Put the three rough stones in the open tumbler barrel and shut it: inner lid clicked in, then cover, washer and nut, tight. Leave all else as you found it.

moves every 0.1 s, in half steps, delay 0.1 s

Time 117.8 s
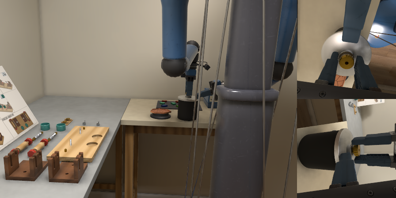C513 R563572587405532498468405498000e628526514 L553570587500600500508500400035e526526513

L501502503500392500500
L499500502500400500500
L499500502500438500500
L499500502500478500500
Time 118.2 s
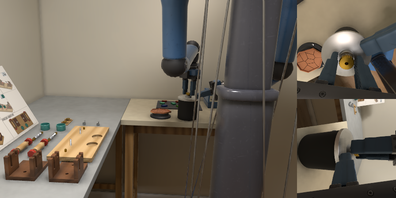C513 R563572587405532498468405498000e628526514 L553570587500600500578500437035e526525513

hold
hold
L501502503500502500465
hold
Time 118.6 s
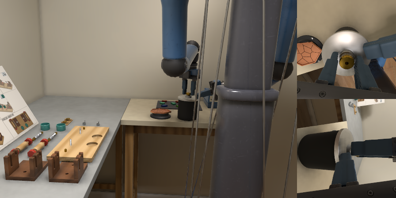C513 R563572587405532498468405498000e628526514 L553570587500600500584500445035e526525513

hold
L499500502
hold
hold
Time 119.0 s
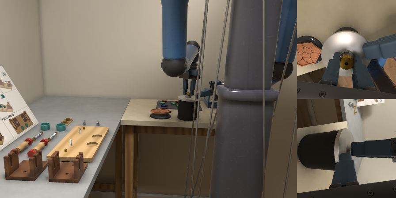C513 R563572587405532498468405498000e628526514 L553571587500600500583501445027e526526513

L499500502500506500500
L499500502500540500500
L499500502500576500500
L499500502500590500500
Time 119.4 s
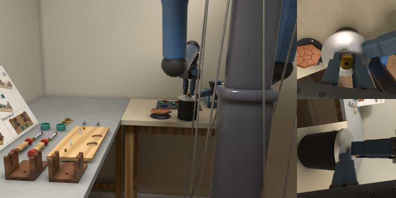C513 R563572587405532498468405498000e628526514 L553571587500600500575500434027e526526513

L499500502498596499500
L499500502498596499500
L501500503500594500500
L501500503500596500500
